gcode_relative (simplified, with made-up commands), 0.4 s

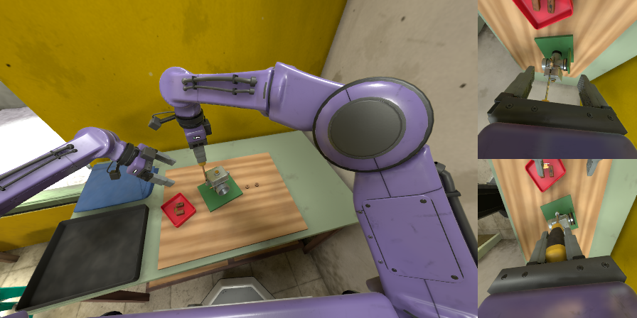R 488 95 277, 0 0 -100, 95 32 0, 30. L 487 212 198, 9 -64 -77, 99 14 0, 85. Base. Camera 129 -4 642, 67 -5 -74, -7 -100 0

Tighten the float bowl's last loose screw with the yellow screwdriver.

T1 G91 G1 X0.7 Y1.8 Z0.0 A0.0 B-0.2 C51.2 S0.0
